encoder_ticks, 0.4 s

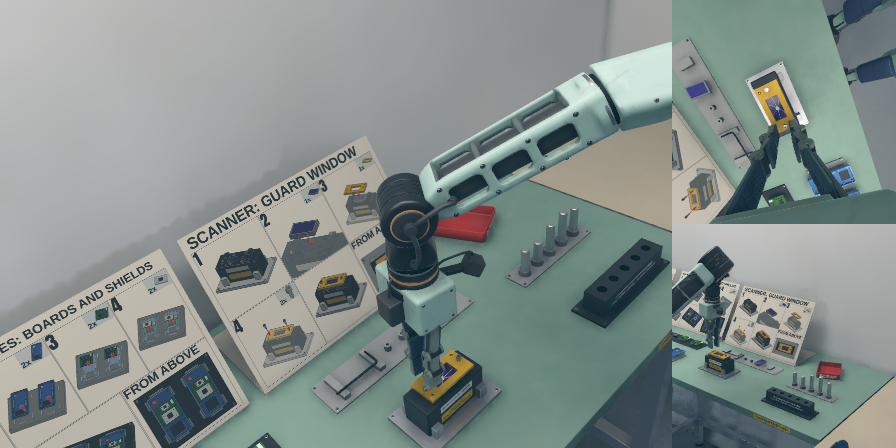R joints 38 47 73 109 128 -65 152, 472 108 121, 0 -1 -100, -99 11 0, 20. Torso joints 368. Camera 27 461 793, 71 -41 -57, -59 -79 -16
2483,2588,2881,3288,3510,1304,3774,20,368

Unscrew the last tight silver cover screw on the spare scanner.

2467,2573,2858,3286,3527,1318,3877,20,368
